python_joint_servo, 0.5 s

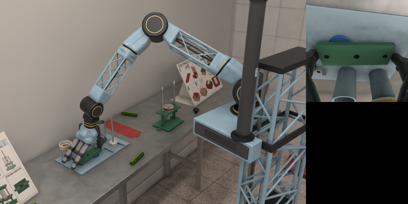R joints -24 58 34 95 -63 37 -11, 587 544 811, 19 7 -98, -28 96 2, 143, tips 0 -86 175, 30 124 157, 0 80 178, -30 124 157. Torso joints 535. Base. Camera -696 1162 1729, 70 -57 -42, -64 -77 -1
arm.servo_j([-0.425, 1.016, 0.591, 1.661, -1.104, 0.642, -0.192])
arm.gripper.move(0.143)
arm.move_thumb(0.000, -0.086, 0.175)
arm.move_index(0.030, 0.124, 0.157)
arm.move_middle(0.000, 0.080, 0.178)
arm.move_ring(-0.030, 0.124, 0.157)
torso.move(0.535)
base.move(0.000, 0.000, 0.000)

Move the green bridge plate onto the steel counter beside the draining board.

arm.servo_j([-0.422, 1.017, 0.592, 1.663, -1.106, 0.634, -0.191])
arm.gripper.move(0.124)
arm.move_thumb(0.000, -0.071, 0.179)
arm.move_index(0.030, 0.118, 0.163)
arm.move_middle(0.000, 0.058, 0.181)
arm.move_ring(-0.030, 0.118, 0.163)
